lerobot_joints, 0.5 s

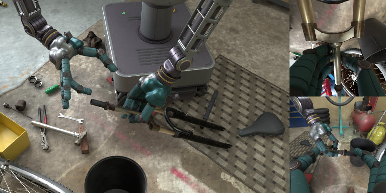R joints 80 86 13 84 -127 -55 94, 488 -365 465, 70 66 -28, 68 -73 -3, 125, tips 0 -81 232, 37 164 207, 0 72 234, -37 165 206. L joints -4 106 1 71 102 9 78, 575 -231 296, 8 -50 -86, 99 -3 11, 0, tips 0 11 230, 37 -8 234, 0 -12 235, -37 -3 233. Torso joints 16. Camera 1372 -421 1402, -62 18 -76, 20 98 7
{"right_j1.pos": 79.7, "right_j2.pos": 85.5, "right_j3.pos": 13.1, "right_j4.pos": 84.0, "right_j5.pos": -126.6, "right_j6.pos": -54.9, "right_j7.pos": 93.7, "right_grip.pos": 62, "right_thumb_x.pos": 0.0, "right_thumb_y.pos": -81.4, "right_thumb_z.pos": 231.8, "right_index_x.pos": 36.8, "right_index_y.pos": 164.1, "right_index_z.pos": 206.8, "right_middle_x.pos": 0.0, "right_middle_y.pos": 72.0, "right_middle_z.pos": 234.1, "right_ring_x.pos": -36.8, "right_ring_y.pos": 164.5, "right_ring_z.pos": 206.2, "left_j1.pos": -4.2, "left_j2.pos": 106.0, "left_j3.pos": 0.9, "left_j4.pos": 70.5, "left_j5.pos": 102.3, "left_j6.pos": 9.4, "left_j7.pos": 77.7, "left_grip.pos": 0, "left_thumb_x.pos": 0.0, "left_thumb_y.pos": 11.1, "left_thumb_z.pos": 230.4, "left_index_x.pos": 36.8, "left_index_y.pos": -8.4, "left_index_z.pos": 234.0, "left_middle_x.pos": 0.0, "left_middle_y.pos": -11.5, "left_middle_z.pos": 234.8, "left_ring_x.pos": -36.8, "left_ring_y.pos": -3.0, "left_ring_z.pos": 233.2, "t1.pos": 15.5}

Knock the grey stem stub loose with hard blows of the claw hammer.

{"right_j1.pos": 78.5, "right_j2.pos": 75.8, "right_j3.pos": 12.9, "right_j4.pos": 93.6, "right_j5.pos": -122.0, "right_j6.pos": -34.6, "right_j7.pos": 86.4, "right_grip.pos": 44, "right_thumb_x.pos": 0.0, "right_thumb_y.pos": -66.4, "right_thumb_z.pos": 231.8, "right_index_x.pos": 36.9, "right_index_y.pos": 164.4, "right_index_z.pos": 206.6, "right_middle_x.pos": 0.0, "right_middle_y.pos": 48.5, "right_middle_z.pos": 234.1, "right_ring_x.pos": -36.9, "right_ring_y.pos": 164.0, "right_ring_z.pos": 206.6, "left_j1.pos": -4.1, "left_j2.pos": 105.6, "left_j3.pos": 0.9, "left_j4.pos": 71.0, "left_j5.pos": 102.2, "left_j6.pos": 9.4, "left_j7.pos": 77.7, "left_grip.pos": 0, "left_thumb_x.pos": 0.0, "left_thumb_y.pos": -3.9, "left_thumb_z.pos": 223.1, "left_index_x.pos": 36.9, "left_index_y.pos": -0.6, "left_index_z.pos": 230.4, "left_middle_x.pos": 0.0, "left_middle_y.pos": -1.3, "left_middle_z.pos": 230.5, "left_ring_x.pos": -36.9, "left_ring_y.pos": 3.9, "left_ring_z.pos": 230.0, "t1.pos": 16.8}
